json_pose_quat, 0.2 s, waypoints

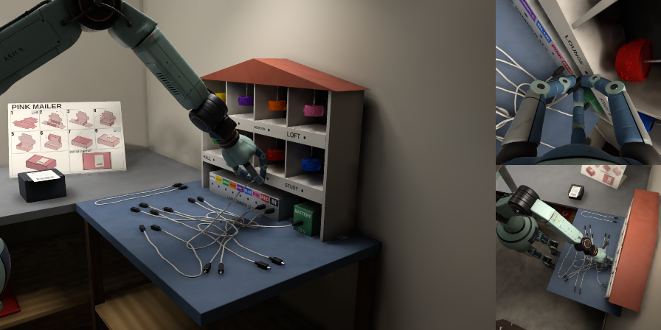R 706 -56 129, 66 1 -75, 40 -85 34, 10, tips 0 -13 146, 11 6 146, -11 7 146. Base. Camera -17 -975 454, 58 78 -24, 80 -59 1
{"arm": {"position": [0.706, -0.056, 0.129], "rotation": [0.090, 0.900, 0.258, 0.339], "gripper": 0.010, "thumb": [0.000, -0.013, 0.146], "index": [0.011, 0.006, 0.146], "middle": [-0.011, 0.007, 0.146]}, "base": [0.000, 0.000, 0.000]}

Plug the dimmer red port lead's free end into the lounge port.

{"arm": {"position": [0.709, -0.056, 0.127], "rotation": [0.087, 0.893, 0.262, 0.355], "gripper": 0.000, "thumb": [0.000, -0.004, 0.142], "index": [-0.001, 0.000, 0.139], "middle": [-0.001, -0.002, 0.140]}}
